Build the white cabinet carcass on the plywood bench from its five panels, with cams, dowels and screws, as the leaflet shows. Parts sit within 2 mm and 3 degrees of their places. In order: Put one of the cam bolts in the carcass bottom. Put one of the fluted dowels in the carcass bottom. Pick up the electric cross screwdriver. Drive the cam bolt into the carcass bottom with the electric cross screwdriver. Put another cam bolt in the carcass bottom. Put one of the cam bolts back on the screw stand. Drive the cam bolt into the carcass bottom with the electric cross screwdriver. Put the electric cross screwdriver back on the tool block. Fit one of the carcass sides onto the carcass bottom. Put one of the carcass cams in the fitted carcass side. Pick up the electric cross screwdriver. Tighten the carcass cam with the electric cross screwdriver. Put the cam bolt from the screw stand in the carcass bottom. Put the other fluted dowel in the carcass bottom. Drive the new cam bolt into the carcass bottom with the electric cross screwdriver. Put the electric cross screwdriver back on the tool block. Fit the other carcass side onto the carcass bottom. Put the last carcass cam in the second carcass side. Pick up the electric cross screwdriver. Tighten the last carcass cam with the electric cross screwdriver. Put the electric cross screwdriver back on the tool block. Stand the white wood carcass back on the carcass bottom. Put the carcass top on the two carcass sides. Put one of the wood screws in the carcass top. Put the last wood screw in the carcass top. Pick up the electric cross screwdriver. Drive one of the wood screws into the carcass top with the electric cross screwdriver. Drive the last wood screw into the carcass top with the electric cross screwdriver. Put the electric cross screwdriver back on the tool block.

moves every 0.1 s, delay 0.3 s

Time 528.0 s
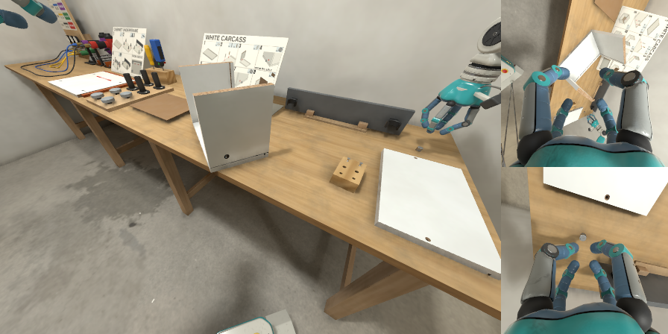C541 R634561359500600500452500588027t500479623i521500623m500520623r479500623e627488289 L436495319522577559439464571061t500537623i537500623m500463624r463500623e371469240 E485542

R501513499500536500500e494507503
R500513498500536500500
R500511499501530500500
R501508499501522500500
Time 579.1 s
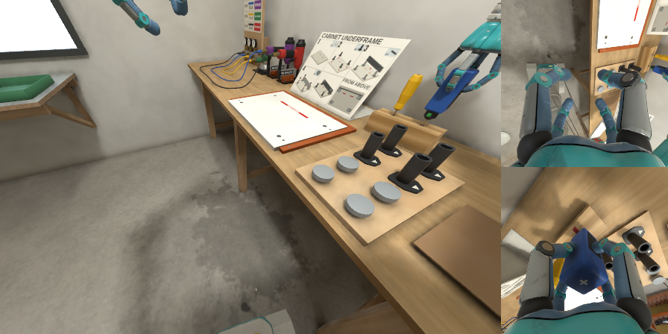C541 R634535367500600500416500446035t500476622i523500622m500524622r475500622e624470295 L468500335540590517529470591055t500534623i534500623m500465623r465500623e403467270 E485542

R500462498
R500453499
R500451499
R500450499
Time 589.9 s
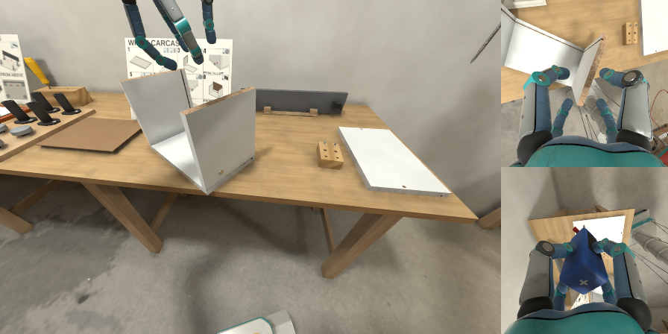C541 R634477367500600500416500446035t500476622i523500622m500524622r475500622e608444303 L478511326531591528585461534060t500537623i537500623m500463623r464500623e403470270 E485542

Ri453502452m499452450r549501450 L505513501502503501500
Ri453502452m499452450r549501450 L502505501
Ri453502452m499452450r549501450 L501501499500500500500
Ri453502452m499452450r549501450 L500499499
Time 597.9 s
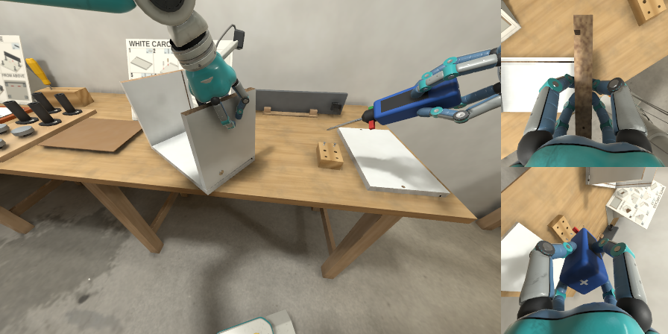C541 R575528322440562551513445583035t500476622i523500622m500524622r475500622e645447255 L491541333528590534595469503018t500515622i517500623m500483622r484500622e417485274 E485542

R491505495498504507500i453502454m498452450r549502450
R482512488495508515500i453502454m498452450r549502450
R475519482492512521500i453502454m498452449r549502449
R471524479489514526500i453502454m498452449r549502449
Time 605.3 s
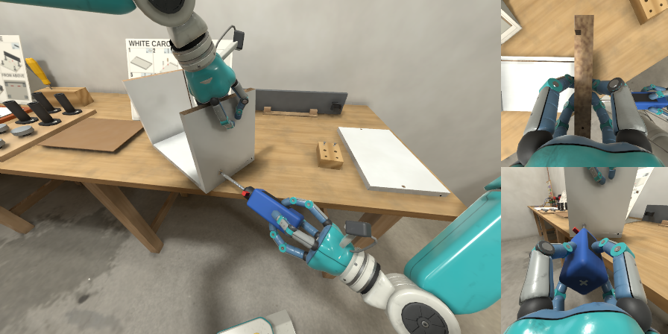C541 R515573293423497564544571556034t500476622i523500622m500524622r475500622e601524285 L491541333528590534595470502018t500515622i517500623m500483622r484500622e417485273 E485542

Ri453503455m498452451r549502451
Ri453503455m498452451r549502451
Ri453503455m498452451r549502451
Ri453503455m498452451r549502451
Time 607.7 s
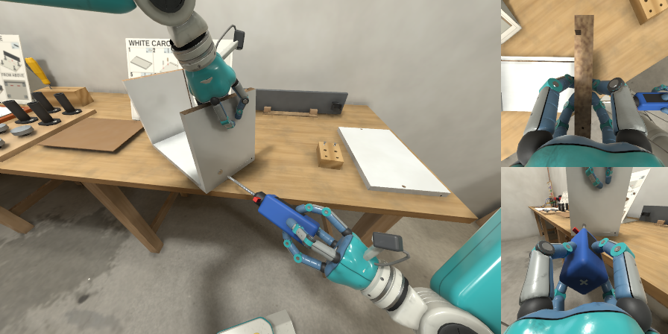C541 R521572288423496564543571556035t500476622i523500622m500524622r475500622e606523283 L491541333528590534595470502018t500515622i517500623m500483622r484500622e417485273 E485542

R515484500502500495500i453503455m498452451r549502451 L500504498499500500500t500501500i501500500m500499500r499500500
R526477506504500489500i453503455m498452451r549502451 L500501498500500500500t500502500i503500500m500498500r497500500
R534473514507499482500i453503454m498452450r549502450e531455513 L501499499t500503500i503500500m500497500r496500500
R537472519510498476500i453503454m498451450r549502450e532444514 Lt500506500i506500500m500494500r494500500
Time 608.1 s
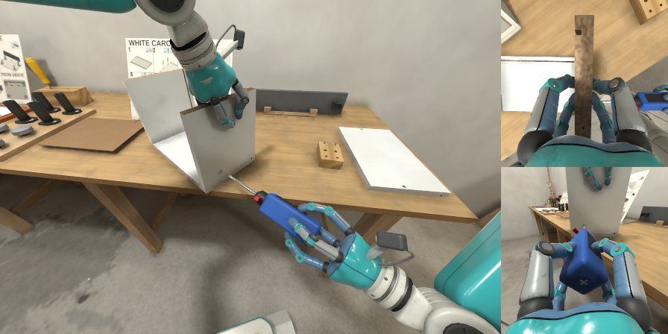C541 R523570287423497564544570556035t500476622i523500622m500524622r475500622e607522283 L491541333528590533595470502019t500515622i517500623m500483622r484500622e417485273 E485542

R537471523512497472500i453503454m498452450r549502450e531438509 Lt500517500i516500500m500484500r483500500
R535470524514496470500i453503455m498451450r549502451e535436497 Lm500483500r486500501
R534469525515493469500i453503454m498451450r549502451e533436486 L500498499t500510500i510500500m500490500
R533469524515491469500i453503455m498451450r549502451e531433479 Li503500500m500497500
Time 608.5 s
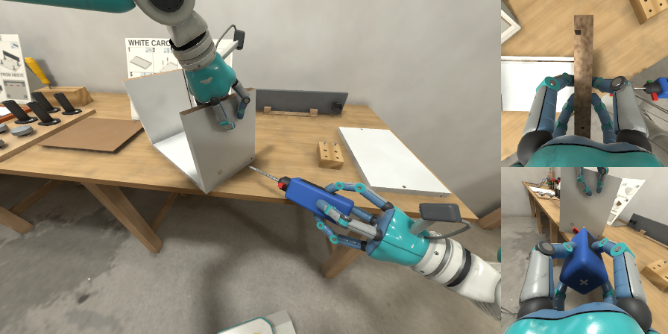C541 R536560293423510563559551563035t500476622i523500622m500524622r475500622e620504288 L491541333528590533595470502027t500520623i521500623m500479623r480500622e417485273 E485542

R533468524515490469500i453503454m498451449r549502451e527436469
R533468525515488470500i453503455m498451449r549502451
R534469525514486470500i453503455m498451449r549502451 L500498498
R533469524513485471500i453503455m498451449r549502451 L499495498
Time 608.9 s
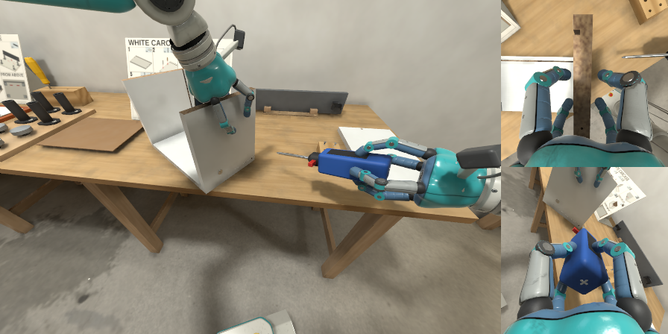C541 R551548304427532560565506576035t500476622i523500622m500524622r475500622e634475284 L491541333528590533595470502056t500534623i534500623m500465623r467500623e417485273 E485542

R533469525512484471500i453503455m498451449r549502451 L497487497
R533469525512482471500i453503455m498451449r549502451 L494474493
R533469524511481472500i453503455m498451449r549502451 L491463489
R533470523510480473500i453503454m498451449r549502450 L486457484
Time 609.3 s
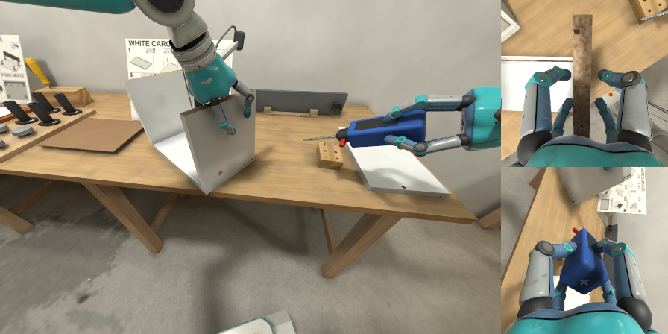C541 R565536315433550555541464584035t500476622i523500622m500524622r475500622e642453266 L491541332528590533595470502055t500534623i534500623m500466623r466500623e417485273 E485542

R533469524509478474500i453503455m498451449r549502451 L480456481
R532469524507476475500i453503455m498451449r549502451 L475460478
R532470524507475475500i453503454m498451449r549502450 L472463475
R532470524506474476500i453503455m498451449r549502450 L471465475
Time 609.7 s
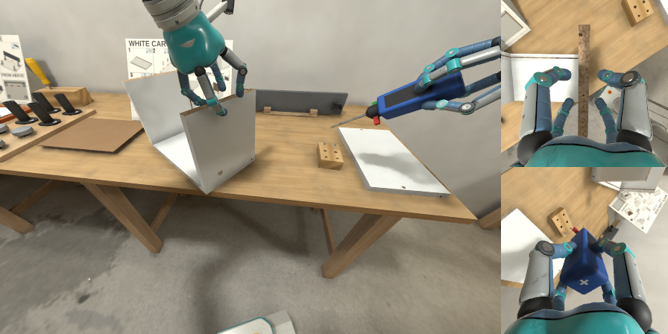C541 R580524326444568547496441580035t500476622i523500622m500524622r475500622e645446253 L487527328528590534595470502055t500534623i534500623m500466623r466500623e410477272 E485542

R532469524505473477500i453503455m498451449r549502450 L473467477
R532469524504472478500i453503455m498451449r549502450 L480475482
R532470525503472479500i453503455m498451449r549502450 L488485489
R533471525502471480500i453503455m498451449r549502450 L495493495
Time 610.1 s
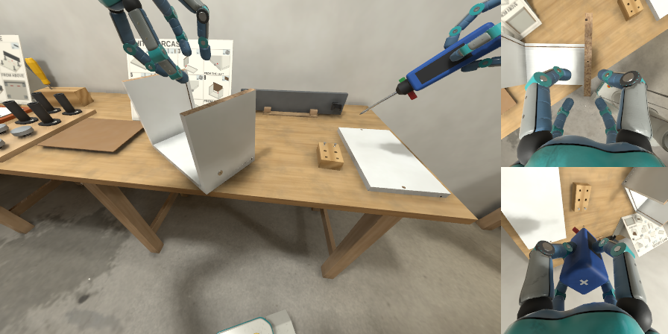C541 R594512337456582536446444563035t500476622i523500622m500524622r475500622e644445254 L475510318528590534595470501055t500534623i534500623m500466623r466500623e396468266 E485542

R529471523500470481500i453503455m498451449r549502450
R522471519499469481500i453503455m498451449r549502450
R510471513498470481500i453503454m498451449r549502449
R493472503498470480500i453503454m498451449r549502449
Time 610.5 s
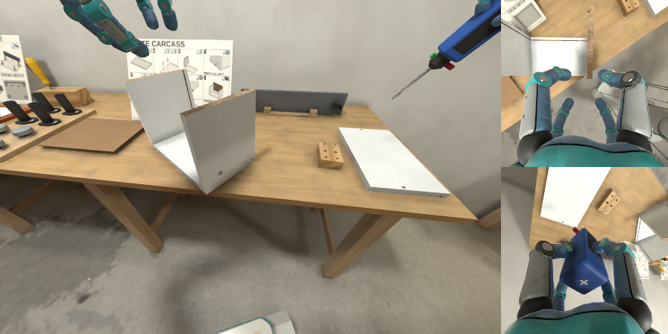C541 R608499348470592524411464528035t500476622i523500622m500524622r475500622e641444264 L469503313528590534595470501055t500534623i534500623m500466623r466500623e390464261 E485542

R480472496497470479500i453503454m498451449r549502449
R474473492497472479500i453503454m498451449r549502450
R474475492498475481500i453503455m498451449r549502450
R481481493498481486500i453503454m498451449r549502450e488489509
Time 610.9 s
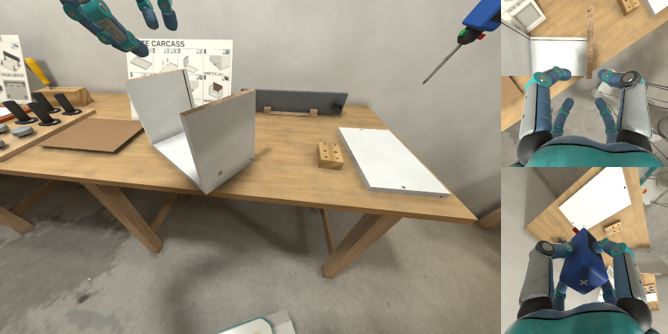C541 R613487353488599512402490484035t500476622i523500622m500524622r475500622e634442276 L469503313527590534596470501055t500534623i534500623m500466623r466500623e390464261 E485542

R488488495498488491500i453503454m498451449r549502450
R495493497i453503454m498451449r549502449
R499497499500498499500i453503454m498451449r549502450
Ri453503454m498451449r549502450
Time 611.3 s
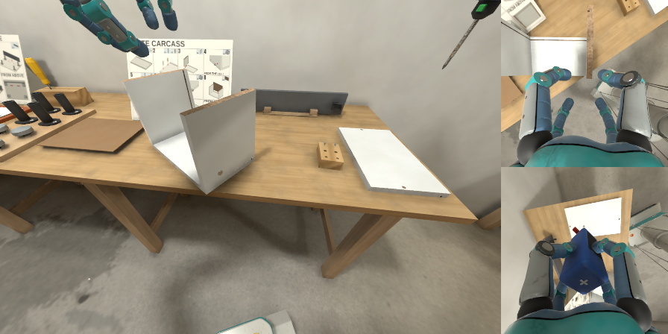C541 R604477350512599509415515450035t500476622i523500622m500524622r475500622e629437281 L469503313528590534595470501055t500534623i534500623m500466623r466500623e390464262 E485542

Ri453503454m498451449r549502450
Ri453503454m498451449r549502450
Ri453503454m498451449r549502450
R500497497i453503454m498451449r549502450
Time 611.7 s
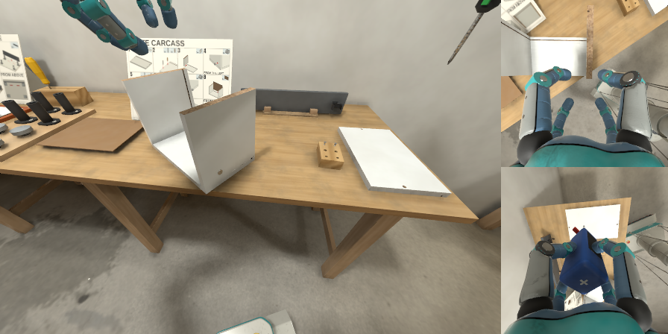C541 R603476350515598509418517445035t500476622i523500622m500524622r475500622e628436282 L469503313527590534595470501055t500534623i534500623m500466623r466500623e390464262 E485542

R499497496i453503454m498451449r549502450
Ri453503454m498451449r549502450
Ri453503454m498451449r549503450
Ri453503454m498451449r549503450
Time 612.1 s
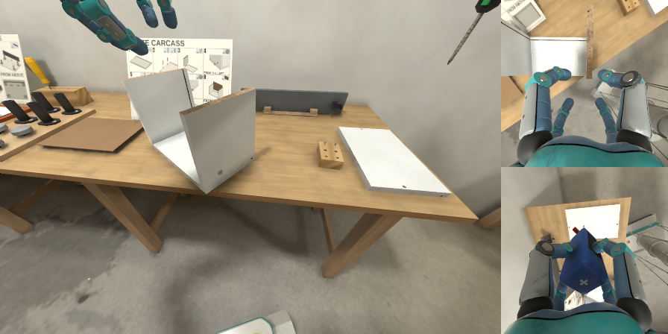C541 R603476350515598509418517445035t500476622i523500622m500524622r475500622e628436281 L469503313527590534595470501055t500534623i534500623m500466623r466500623e390464262 E485542

Ri453503454m498451449r549503450
Ri453503454m498451449r549503450 B500500503
Ri453503454m498451449r549503450 B500500509
Ri453503454m498451449r549503450 B499500520
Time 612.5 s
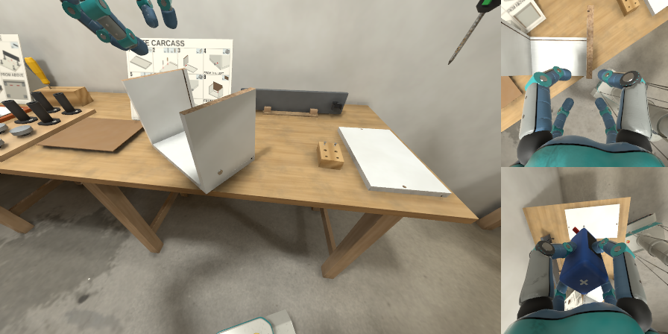C541 R603476349515598509418517445035t500476622i523500622m500524622r475500622e628436281 L469503313527590534595470501055t500534623i534500623m500466623r466500623e390464262 E485542

Ri453503455m498451450r549503450 B498500532
R499497498i453503454m498451449r549503450 L499498498 B498501539
Ri453503454m498451449r549503450 B498502546
R499498501i453503454m498451449r549503450 L499499500 B498504554
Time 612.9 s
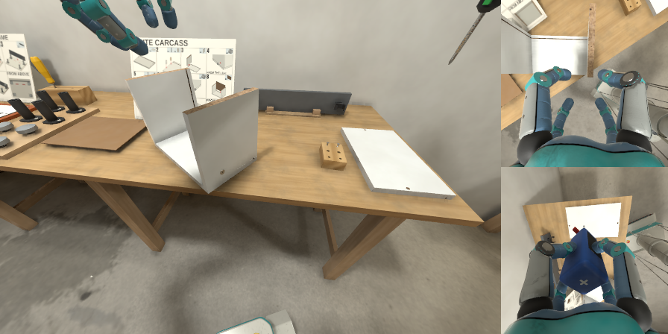C541 R603476349515598509418517445035t500476622i523500622m500524622r475500622e628436281 L469503313527590534596470501055t500534623i534500623m500466623r466500623e390464261 E485542

Ri453503455m498451450r549503450 B498505562
Rt499535473i453503454m498451450r549503450 L499499499 B498507568
R499498499i453503455m498451450r549503450 B497509573
R499498500i453503454m498451449r549503450 B497511576
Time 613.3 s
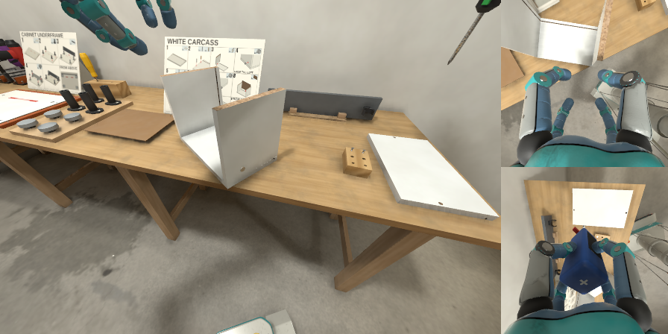C541 R602476349515598509418517445035t500476622i523500622m500524622r475500622e628436282 L469503313527590534596470501055t500534623i534500623m500466623r466500623e390464262 E485542

Ri453503454m498451449r549503450 L499499499500499500500 B497513581
R499497499i453503454m498451449r549503450 B497516585
Ri453503454m498451449r549503450 B498519583
Ri453503454m498451449r549503450 B498521583
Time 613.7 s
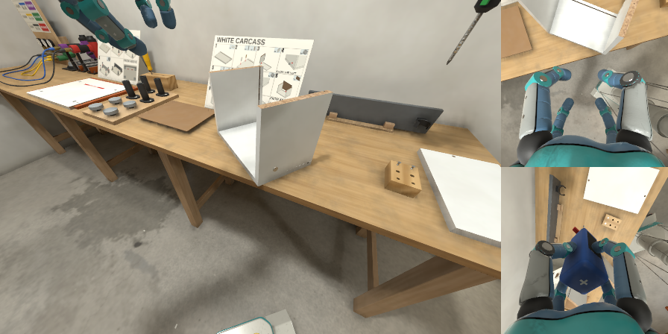C541 R602476349515598509418517445035t500476622i523500622m500524622r475500622e628436282 L469503313528590534595470501055t500534623i534500623m500466623r466500623e390464261 E485542

Ri453503454m498451449r549503450 B498524576
Ri453503454m498451449r549503450 B497527569
Ri453503454m498451449r549503450 B497530564
Ri453503454m498451449r549503450 B497532559
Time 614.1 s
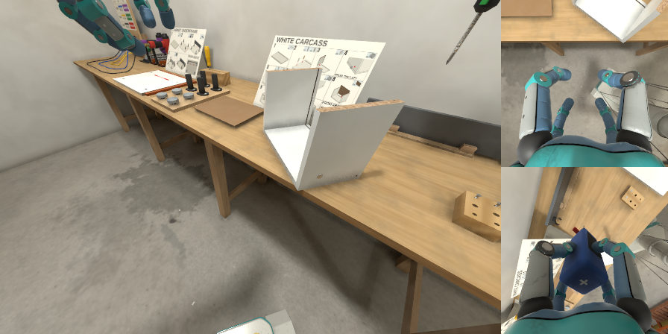C541 R602476350515598509418517445035t500476622i523500622m500524622r475500622e628436282 L468503313527590534595470502055t500534623i534500623m500466623r466500623e389464261 E485542

Ri453503454m498451449r549503450 B497535553
Ri453503454m498451449r549503450 B497536547
Ri453503454m498451449r549503450 B497539536
R501498498i453503454m498451449r549503450 B496541526
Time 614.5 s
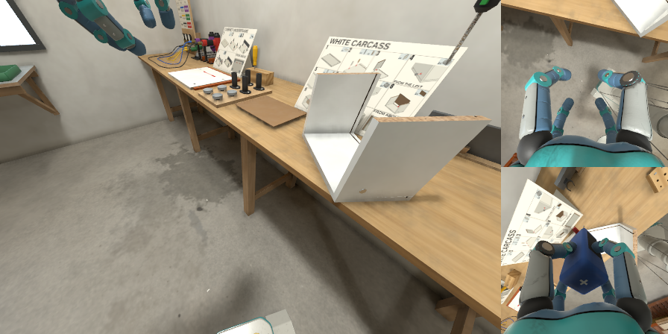C541 R602476350515598509418517445035t500476622i523500622m500524622r475500622e628436282 L468503313527590534595470502055t500534623i534500623m500466623r466500623e390464261 E485542

Ri453503454m498451449r549503450 L502498499500501500500 B496542521
R502497496i453503454m498451449r549503450 L502497497 B496542518
Ri453503454m498451449r549503450
R501498499i453503454m498451449r549503450
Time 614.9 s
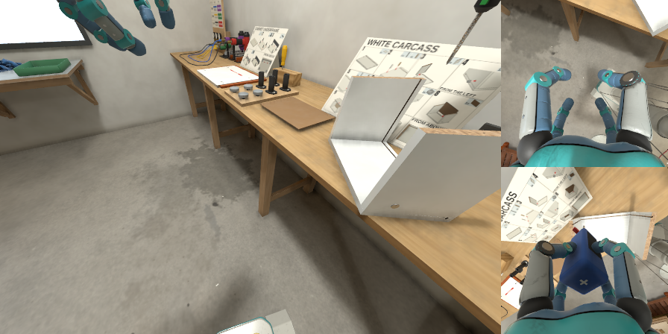C542 R602476349515598508418517445035t500476622i523500622m500524622r475500622e628436281 L468503313527590534595470502055t500534623i534500623m500466623r466500623e390464261 E485542

Ri453503454m498451449r549503450
Ri453503454m498451449r549503450
Ri453503454m498451449r549503450
Ri453503454m498451449r549503450
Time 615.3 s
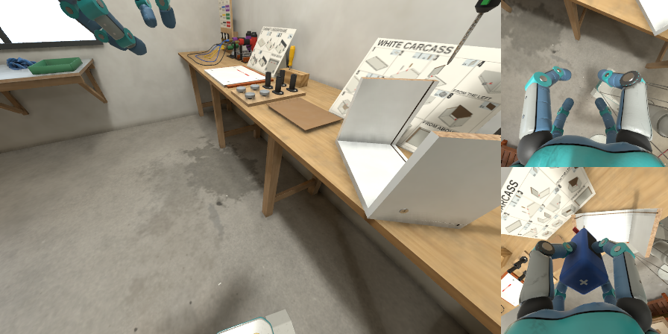C541 R602476349515598509418517445035t500476622i523500622m500524622r475500622e628436281 L468503313528590533595470501055t500534623i534500623m500466623r466500623e390464261 E485542

Ri453503454m498451449r549503450
Ri453503454m498451449r549503450
Ri453503454m498451449r549503450
Ri453503454m498451449r549503450
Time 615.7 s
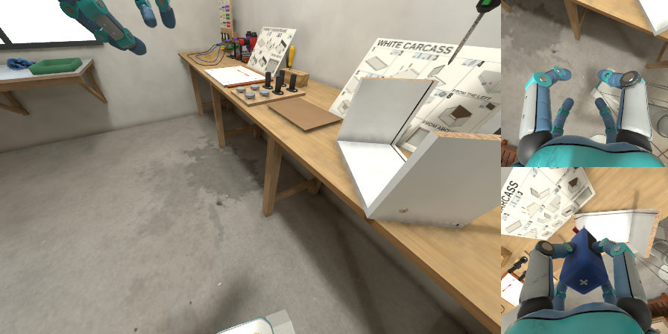C541 R602476349515598509418517445035t500476622i523500622m500524622r475500622e628436281 L468503313528590533595470501055t500534623i534500623m500466623r466500623e390464261 E485542

Ri453503454m498451449r549503450 B501500500
Ri453503454m498451449r549503450 B505500500
Ri453503454m498451449r549503450 B508500506
Ri453503454m498451449r549503450 B512500506
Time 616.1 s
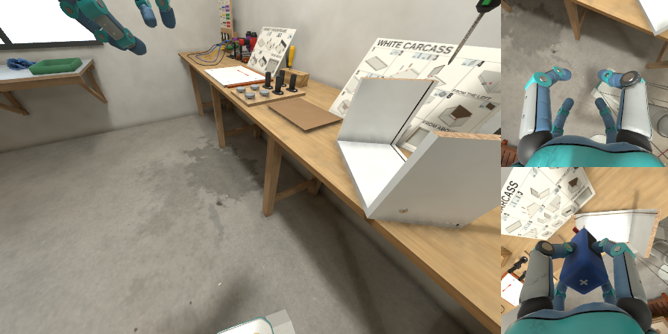C541 R603476349515598509418517445035t500476622i523500622m500524622r475500622e628436281 L469503313528590534595470501055t500534623i534500623m500466623r466500623e390464262 E485542

Ri453503454m498451449r549503450 B520501494
Ri453503454m498451449r549503450 B527501491
Ri453503454m498451449r549503450 B533501489
Ri453503454m498451449r549503450 B540500489
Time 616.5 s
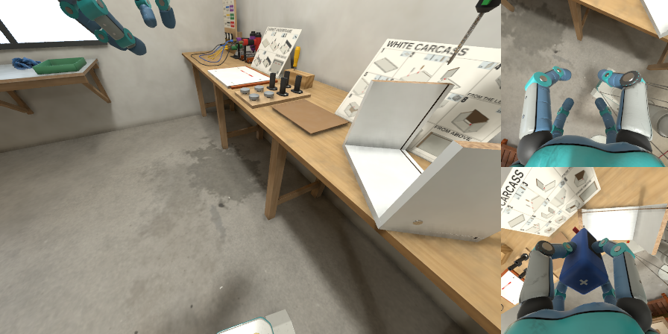C541 R602476349515598509418517445035t500476622i523500622m500524622r475500622e629436280 L468503313528590534595470501055t500534623i534500623m500466623r466500623e390464260 E485542

Ri453503454m498451449r549503450 B546500489
Ri453503454m498451449r549503450 B551499489
Ri453503454m498451449r549503450 B556499490
Ri453503454m498451449r549503450 B559498491
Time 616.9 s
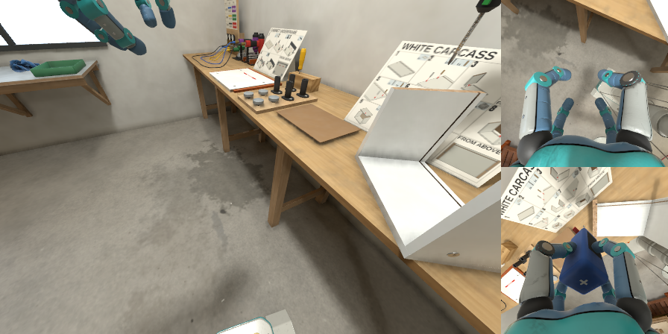C541 R602476349515598509418517445035t500476622i523500622m500524622r475500622e629436279 L468503313528590534595470501055t500534623i534500623m500466623r466500623e390464259 E485542

Ri453503454m498451449r549503450 B563498492
Ri453503454m498451449r549503450 B566498493
Ri453503454m498451449r549503450 B570497495
Ri453503454m498451449r549503450 B571497496
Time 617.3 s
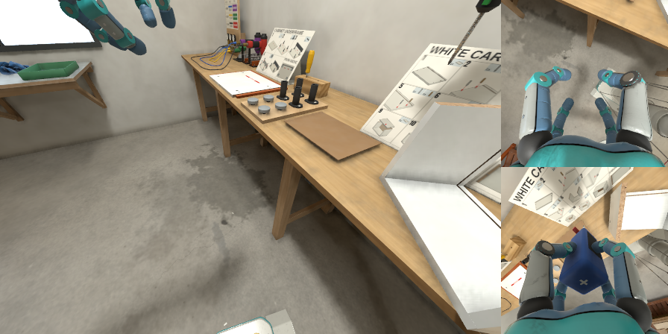C541 R602476349515598509418517445035t500476622i523500622m500524622r475500622e629436278 L468503313528590533595470501055t500534623i534500623m500466623r466500623e391464258 E485542

Ri453503454m498451449r549503450 B572497499
Ri453503454m498451449r549503450 B573497502
Ri453503454m498451449r549503450 B574497504
Ri453503454m498451449r549503450 B574498506
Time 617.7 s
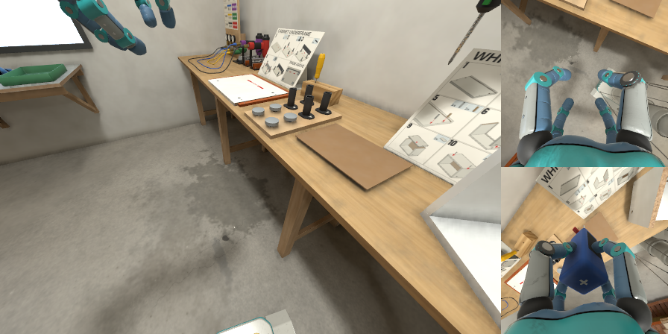C541 R602476349515598509418517445035t500476622i523500622m500524622r475500622e629436277 L468503313528590533595470501055t500534623i534500623m500466623r466500623e391464257 E485542

Ri453503454m498451449r549503450 B572498506
Ri453503454m498451449r549503450 B570498507
Ri453503454m498451449r549503450 B567499507
Ri454503454m498451449r549503450 B565499508
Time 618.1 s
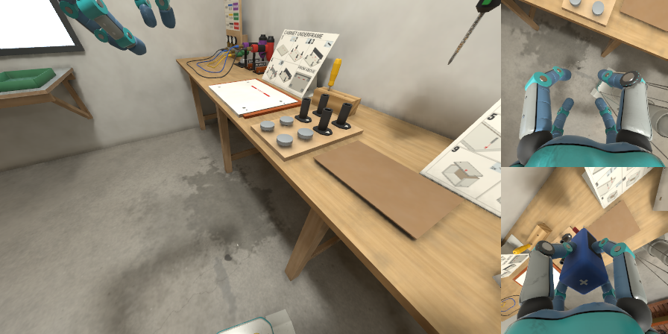C541 R602476349515598509418517445035t500476622i523500622m500524622r475500622e629436277 L468503313528590533595470501055t500534623i534500623m500466623r466500623e391464257 E485542

Ri453503454m498451449r549503450 B561499508
Ri454503454m498451449r549503450 B558500508
Ri454503454m498451449r549503450 B553500508
Ri454503454m498451449r549503450 B549500508
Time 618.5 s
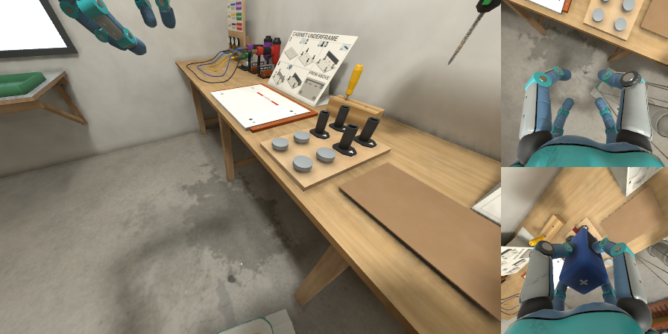C541 R602476349515598509418517445035t500476622i523500622m500524622r475500622e629436278 L468503313528590533595470501055t500534623i534500623m500466623r466500623e391464258 E485542

Ri454503454m498451449r549503450 B543501508
Ri454503454m498451449r549503450 B539501508
Ri454503454m498451449r549503450 B532501506
Ri454503454m498451449r549503450 B526501505
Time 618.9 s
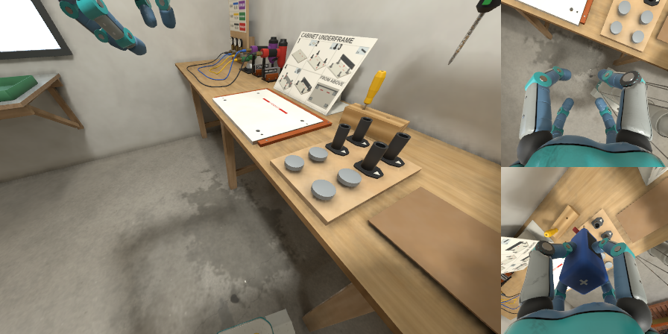C541 R603476349515598509418517445035t500476622i523500622m500524622r475500622e629436278 L469503312528590533595470501055t500534623i534500623m500466623r466500623e390464259 E485542

Ri454503454m498451449r549503450 B520501504
Ri454503454m498451449r549503450 B514501502
Ri454503454m498451449r549503450 B508502501
Ri454503454m498451449r549503450
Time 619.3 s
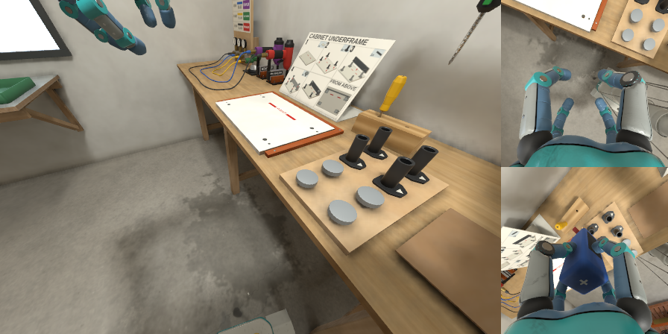C541 R603476349515598509418517445035t500476622i523500622m500524622r475500622e629436279 L469503312528590533595470501055t500534623i534500623m500466623r466500623e390464260 E485542

Ri454503454m498451449r549503450
Ri454503454m498451449r549503450
Ri454503454m498451449r549503450
Ri454503454m498451449r549503450
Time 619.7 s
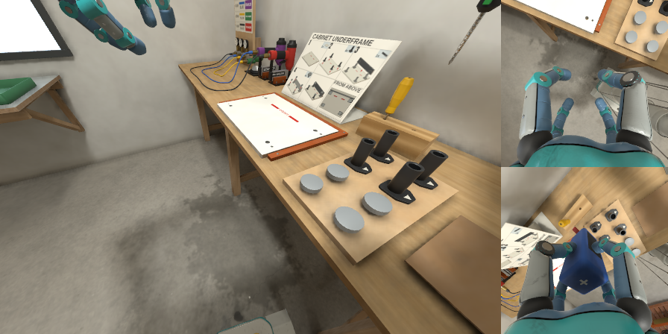C541 R603476349515598509418517445035t500476622i523500622m500524622r475500622e628436281 L468503312528590533595470501055t500534623i534500623m500466623r466500623e390464261 E485542

Ri454503454m498451449r549503450
Ri454503454m498451449r549503450
Ri454503454m498451449r549503450
Ri454503454m498451449r549503450
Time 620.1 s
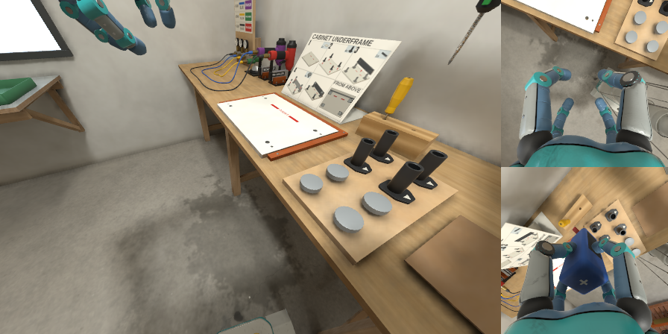C541 R602476349515598509418517445035t500476622i523500622m500524622r475500622e628436281 L468503313528590533595470501055t500534623i534500623m500466623r466500623e390464261 E485542

Ri454503454m498451449r549503450
R502500500i454503454m498451449r549503450 B500500500
R506505502500500501500i454503454m498451449r549503450
R513514505499500503500i454503454m498451449r549503450
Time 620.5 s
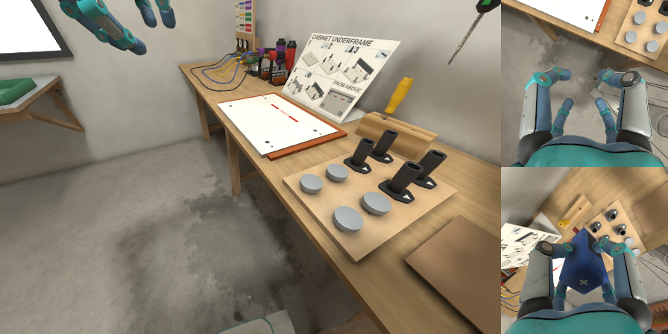C541 R602476349515598509418517445035t500476622i523500622m500524622r475500622e628436281 L468503313528590533595470501055t500534623i534500623m500466623r466500623e390464261 E485542

R519523509498500504500i454503454m498451449r549503450
R524529511497500504500t499535473i454503454m498451449r549503450
R525531512497500505500t499535473i454503454m498451449r549503450
R526532513498500505500t499535473i454503454m498451449r549503450
